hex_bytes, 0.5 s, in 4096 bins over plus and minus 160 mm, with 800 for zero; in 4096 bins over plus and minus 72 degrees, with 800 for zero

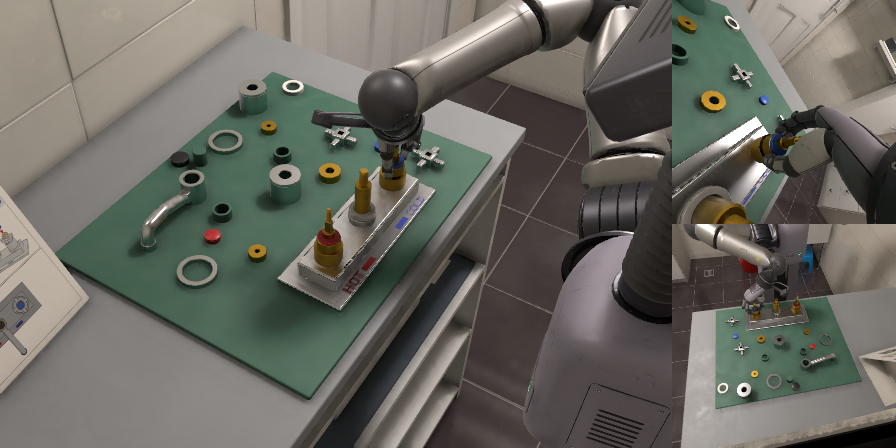R 90 734 852, 0 100 0, 35 0 94, 30, tips 13 18 104, 20 60 105, 5 60 105, -8 36 47. Camera 815, 1 71 70, 100 -1 0

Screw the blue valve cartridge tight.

7FD7F57F48017F71DF7BC7FF7C68007FF83180E80083180E8017E7858
